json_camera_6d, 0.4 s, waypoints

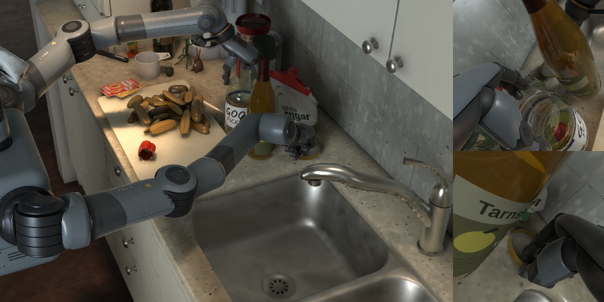R 193 7 1912, 11 69 72, 58 -63 52, 0, tips 17 39 123, 24 55 126, 6 56 125, -13 40 67. L 48 -190 1948, 0 80 59, -97 -14 19, 76, tips 17 1 123, 28 -92 125, 6 -91 125, -13 -40 67. Camera 2075, 1 -80 -60
{"right": {"position": [0.193, 0.007, 1.912], "rotation": [-0.811, -0.357, 0.464, 0.576, -0.631, 0.520], "gripper": 0.000, "thumb": [0.017, 0.039, 0.123], "index": [0.024, 0.055, 0.126], "middle": [0.006, 0.056, 0.125], "ring": [-0.013, 0.040, 0.067]}, "left": {"position": [0.048, -0.190, 1.948], "rotation": [-0.231, 0.577, -0.783, -0.973, -0.139, 0.185], "gripper": 0.076, "thumb": [0.017, 0.001, 0.123], "index": [0.028, -0.092, 0.125], "middle": [0.006, -0.091, 0.125], "ring": [-0.013, -0.040, 0.067]}}

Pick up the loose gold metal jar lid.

{"right": {"position": [0.193, 0.012, 1.915], "rotation": [-0.810, -0.358, 0.464, 0.577, -0.625, 0.526], "gripper": 0.000, "thumb": [0.019, 0.060, 0.114], "index": [0.023, 0.039, 0.120], "middle": [0.006, 0.044, 0.119], "ring": [-0.013, 0.040, 0.064]}, "left": {"position": [0.049, -0.189, 1.950], "rotation": [-0.232, 0.577, -0.783, -0.973, -0.140, 0.185], "gripper": 0.070, "thumb": [0.017, 0.000, 0.124], "index": [0.028, -0.088, 0.125], "middle": [0.006, -0.087, 0.125], "ring": [-0.013, -0.040, 0.066]}}
